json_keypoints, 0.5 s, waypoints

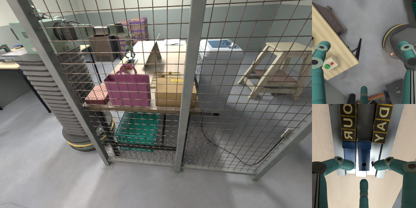R 572 -438 48, 0 0 -100, 38 92 0, 44, tips 0 -30 133, 26 15 133, -26 15 132. L 468 413 270, 0 0 -100, 0 -100 0, 142, tips 0 82 147, 71 -41 147, -71 -41 147. Base. Camera -898 -1015 579, 76 16 -63, 17 -98 -5
{"right": {"points": [572.2, -438.3, 168.4, 559.6, -467.7, 48.4, 584.0, -408.8, 48.4], "thumb": [0.0, -29.9, 132.6], "index": [26.2, 15.1, 132.6], "middle": [-25.7, 14.6, 132.3]}, "left": {"points": [468.1, 413.1, 389.9, 467.5, 332.3, 269.7, 467.9, 494.4, 270.1], "thumb": [0.0, 82.0, 146.6], "index": [71.1, -41.1, 146.5], "middle": [-71.1, -41.0, 146.5]}, "base": [0.0, 0.0, 0.000]}

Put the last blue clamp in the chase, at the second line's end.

{"right": {"points": [570.4, -438.7, 144.4, 557.8, -468.1, 24.4, 581.9, -409.0, 24.4], "thumb": [0.0, -30.4, 132.7], "index": [26.3, 15.1, 132.6], "middle": [-25.7, 14.7, 132.2]}, "left": {"points": [468.5, 413.3, 389.6, 467.9, 332.4, 269.5, 468.3, 494.5, 269.7]}, "base": [0.1, -0.6, 0.000]}
